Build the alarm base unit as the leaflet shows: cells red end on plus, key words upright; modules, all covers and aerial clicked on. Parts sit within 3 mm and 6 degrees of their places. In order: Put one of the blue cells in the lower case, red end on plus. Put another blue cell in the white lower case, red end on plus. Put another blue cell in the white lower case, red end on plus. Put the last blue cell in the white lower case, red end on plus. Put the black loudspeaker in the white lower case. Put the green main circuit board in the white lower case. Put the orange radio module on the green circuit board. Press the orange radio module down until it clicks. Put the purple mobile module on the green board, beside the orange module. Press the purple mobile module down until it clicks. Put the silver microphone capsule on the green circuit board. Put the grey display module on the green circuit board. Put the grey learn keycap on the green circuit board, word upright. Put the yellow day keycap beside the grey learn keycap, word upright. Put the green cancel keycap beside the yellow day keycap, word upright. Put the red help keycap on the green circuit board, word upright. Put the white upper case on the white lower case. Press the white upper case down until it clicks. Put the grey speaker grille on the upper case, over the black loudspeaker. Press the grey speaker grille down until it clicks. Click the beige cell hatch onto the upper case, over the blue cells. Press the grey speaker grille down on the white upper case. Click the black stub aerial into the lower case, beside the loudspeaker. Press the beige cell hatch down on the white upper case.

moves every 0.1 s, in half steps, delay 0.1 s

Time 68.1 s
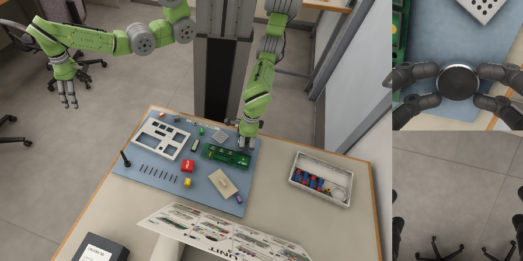C554 R381658419500600500491500400126t518426647i518574647m482574647r482426647e445621451 L544691378500600500510500599032t518524631i518476631m482477631r482524631e571633450

Lt500501500i500505500m500501500r500500499
Lt500500499i500502499m500503499r500497499
Lt500498498i500505497m500506497r500494497
Lt500495498i500508496m500509496r500490496
Lt500495498
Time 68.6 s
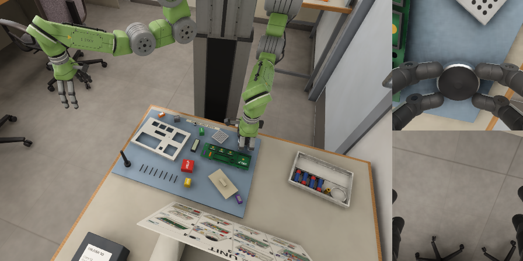C554 R381658419500600500491500400126t518426647i518574647m482574647r482426647e445621451 L544691378500600500510500599030t519524630i518478631m482478631r482523631e571633450

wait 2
L502492501
L502482501e499500497
L499472493e495502487
L494466480500502500500e490504472
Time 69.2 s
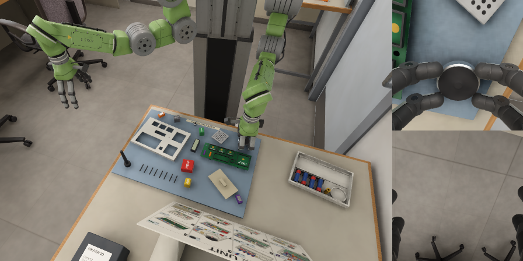C554 R381658419500600500491500400126t518426647i518574647m482574647r482426647e445621451 L544689378500600500511500599030t519524631i518478631m482478631r482523631e571633450

L485466454500504500500
L476470431500506500500
L467478409500510500500
L467488396500512500500
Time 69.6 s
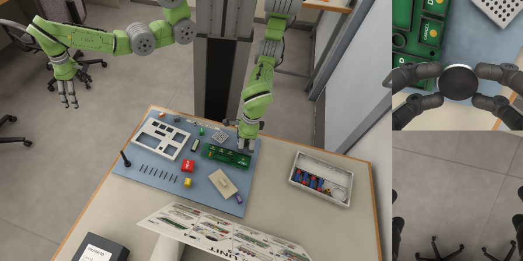C554 R381658419500600500491500400126t518426647i518574647m482574647r482426647e445622451 L541683369500600500513500599030t519523631i518478631m482478631r482523631e567632440

L482492401497512501500
L505492413497510503500
L540494432495510502500
L571494448493512501500
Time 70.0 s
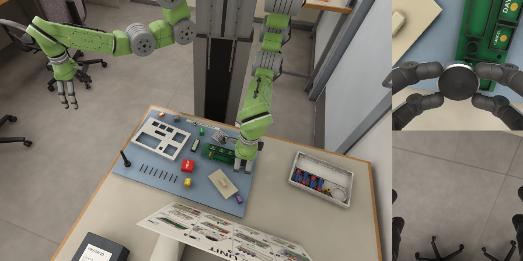C554 R380658418500600500491500400126t518426647i518574647m482574647r482426647e445622451 L537681347500600501522499598030t519523631i518478631m482478631r482523631e561630419

L597496462493512501500
L613498471493510501500
L620500476493510501500
L619498473493512501500
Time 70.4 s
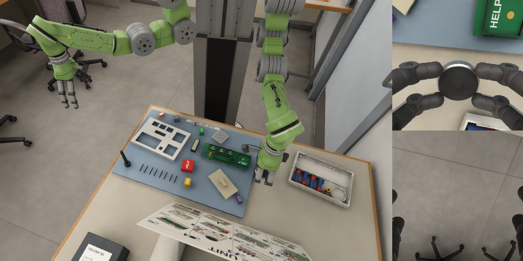C554 R381658419500600500491500400126t518426647i518574647m482574647r482426647e445622451 L556680338499600497530503595030t519523631i518478631m482478631r482523631e566631415

L619498473496512500500
L618498475496510500500
L618498475494510499500
L618498475493510501500
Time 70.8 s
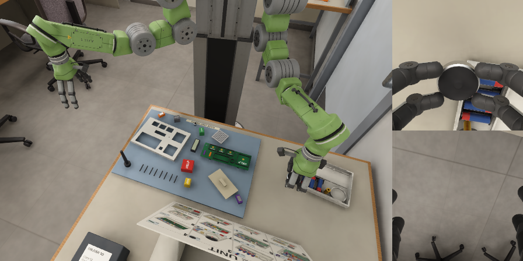C554 R381658419500600500491500400126t518426647i518574647m482574647r482426647e445622451 L581680331496600494538507592030t519523631i518478631m482478631r482523631e574632410

L618496475493510501500
L613500475494510499500
L596508479496510500500
L577516483496508500500
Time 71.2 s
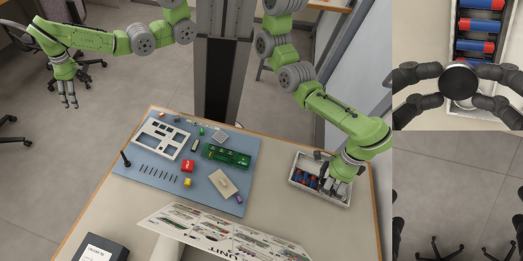C554 R381658419500600500491500400126t518426647i518574647m482574647r482426647e445622451 L606680325494599490545511589030t519523631i518478631m482478631r482523631e585630403

L550524491
L526528496
L509524500
L502514501
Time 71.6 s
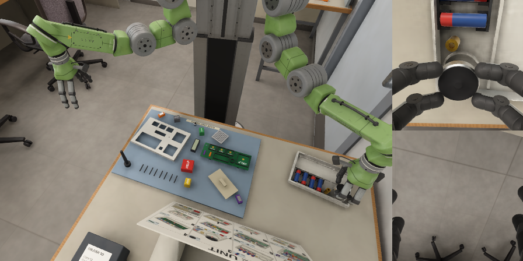C554 R381658419500600500491500400126t518426647i518574647m482574647r482426647e445622451 L618685322493599489548513587030t519523631i518478631m482478631r482523631e591630399

hold
L498502504
hold
L499498502
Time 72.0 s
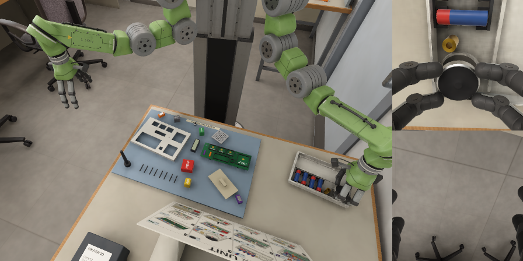C554 R381658419500600500491500400126t518426647i518574647m482574647r482426647e445622451 L618687322494599489548513587030t519523631i518478631m482478631r482523631e591631399

hold
hold
L499502502500502500500
L500506500
L500510500498500499500
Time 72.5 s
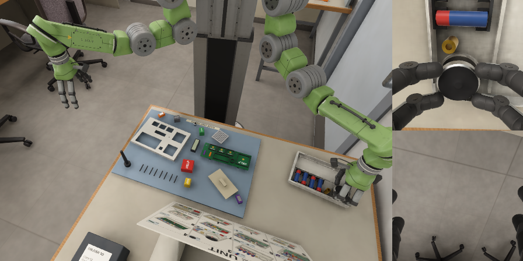C554 R381658419500600500491500400126t518426647i518574647m482574647r482426647e445622451 L618687322494599489548513587030t519523631i518478631m482478631r482523631e590631399

L499512502
L499512502
L501508503t500497499i500506497m500507497r500492497
L501504503t500499499i500502499m500502499r500497499
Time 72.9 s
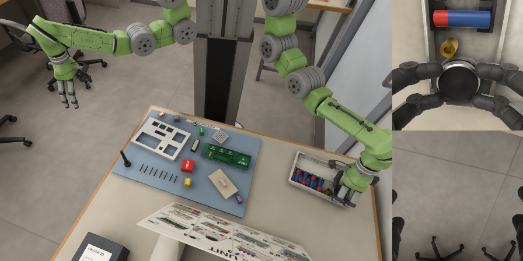C554 R381658419500600500491500400126t518426647i518574647m482574647r482426647e445622451 L618690322494599488548513587030t519523631i518478631m482478631r482523631e590632400

L499502502t500501500i500499500m500499500r500501500
Lt500502500i500498500m500498500
Lt500502500i500497500m500497500r500502500
Lt500502500r500502500
